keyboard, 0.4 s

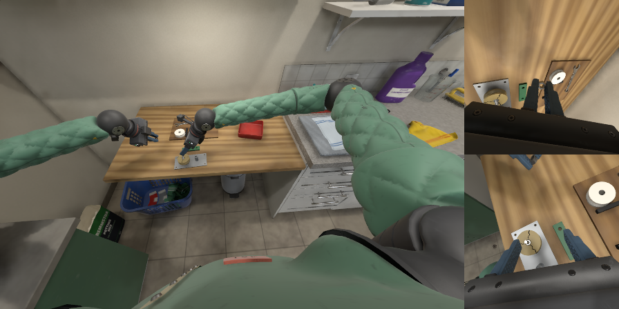R -224 548 510, -58 81 6, 9 0 100, 78. L -366 518 534, 22 84 50, -10 -49 87, 12. Base. Camera 628, 0 77 64, 100 0 0

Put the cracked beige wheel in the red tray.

R> a2 r1 s32 e10 L> x12
